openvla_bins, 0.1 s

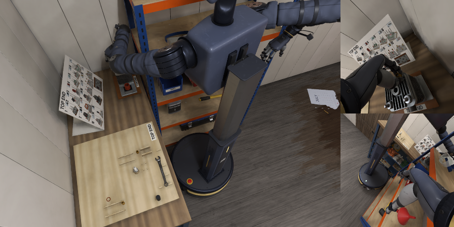R 602 -322 1260, 3 56 83, -88 41 -24, 96, tips 15 -12 123, 21 106 124, 4 106 125, -13 107 122, -28 104 102. L -359 -336 1376, 3 56 83, 92 -35 20, 9, tips 15 -34 125, 24 -56 126, 6 -60 125, -10 -40 66, -21 -39 59. Base. Camera 1135, -4 -55 -83

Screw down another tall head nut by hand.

128 128 128 128 128 128 255 128 128 128 128 128 128 128 128 128 128 128 128 128 128 128 128 128 128 129 149 160 0 128 129 128 128 128 128 128 129 128 128 128 128 128 128 128 128 128 128
